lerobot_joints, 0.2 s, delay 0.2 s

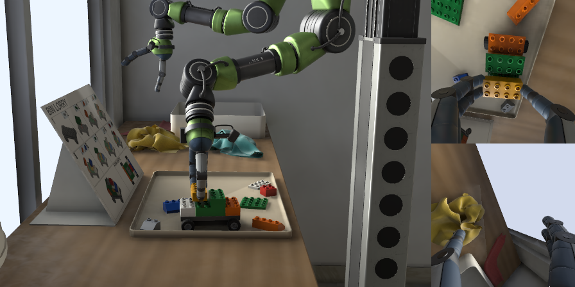R joints 18 17 83 6 -106 -4, 623 -368 253, 58 -5 -81, 78 -25 57, 126, tips 0 -75 146, 12 74 147, -12 74 147. L joints 24 -4 82 -40 -70 -96, 385 427 90, 0 -1 -100, -11 99 -1, 57, tips 0 36 144, 12 -38 147, -12 -38 147. Torso joints 815. Base. Camera 327 1616 453, 2 -98 -22, -100 -2 1
{"right_j1.pos": 18.4, "right_j2.pos": 17.3, "right_j3.pos": 83.3, "right_j4.pos": 6.2, "right_j5.pos": -105.7, "right_j6.pos": -3.9, "right_grip.pos": 100, "right_thumb_x.pos": 0.0, "right_thumb_y.pos": -74.9, "right_thumb_z.pos": 145.6, "right_index_x.pos": 11.5, "right_index_y.pos": 73.7, "right_index_z.pos": 146.7, "right_middle_x.pos": -11.5, "right_middle_y.pos": 73.7, "right_middle_z.pos": 146.7, "left_j1.pos": 24.1, "left_j2.pos": -4.0, "left_j3.pos": 82.5, "left_j4.pos": -39.8, "left_j5.pos": -69.9, "left_j6.pos": -96.3, "left_grip.pos": 45, "left_thumb_x.pos": 0.0, "left_thumb_y.pos": 35.8, "left_thumb_z.pos": 144.4, "left_index_x.pos": 11.5, "left_index_y.pos": -38.2, "left_index_z.pos": 146.5, "left_middle_x.pos": -11.5, "left_middle_y.pos": -37.9, "left_middle_z.pos": 146.7, "t1.pos": 815.3, "forward.pos": 0.0, "left.pos": 0.0, "turn_left.pos": 0.0}

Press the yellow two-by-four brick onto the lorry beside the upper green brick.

{"right_j1.pos": 18.4, "right_j2.pos": 17.3, "right_j3.pos": 83.3, "right_j4.pos": 6.2, "right_j5.pos": -105.7, "right_j6.pos": -3.9, "right_grip.pos": 100, "right_thumb_x.pos": 0.0, "right_thumb_y.pos": -74.8, "right_thumb_z.pos": 145.6, "right_index_x.pos": 11.5, "right_index_y.pos": 73.6, "right_index_z.pos": 146.8, "right_middle_x.pos": -11.5, "right_middle_y.pos": 73.6, "right_middle_z.pos": 146.8, "left_j1.pos": 24.7, "left_j2.pos": -4.4, "left_j3.pos": 81.2, "left_j4.pos": -40.2, "left_j5.pos": -68.1, "left_j6.pos": -95.6, "left_grip.pos": 34, "left_thumb_x.pos": 0.0, "left_thumb_y.pos": 1.9, "left_thumb_z.pos": 132.9, "left_index_x.pos": 11.5, "left_index_y.pos": -8.0, "left_index_z.pos": 138.7, "left_middle_x.pos": -11.5, "left_middle_y.pos": -7.7, "left_middle_z.pos": 138.8, "t1.pos": 815.3, "forward.pos": -0.1, "left.pos": 0.1, "turn_left.pos": 0.0}
